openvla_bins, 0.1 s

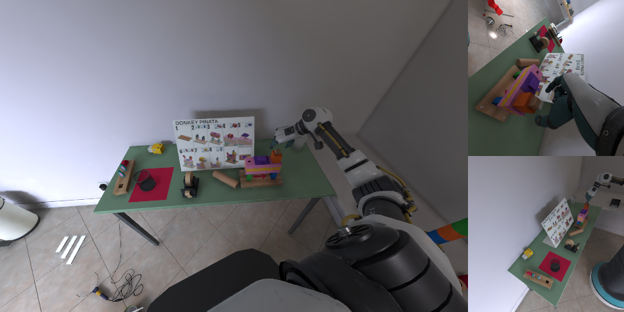R 219 -44 757, 0 40 92, -100 6 -3, 39, tips 14 10 124, 15 83 125, 6 44 69, -10 41 60, -22 40 54. Base. Head -25 46. Camera 769, 0 -69 -72

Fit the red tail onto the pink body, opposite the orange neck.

128 124 124 128 128 128 101 128 128 128 128 128 128 128 128 128 128 128 130 128 128 128 128 128 128 128 128
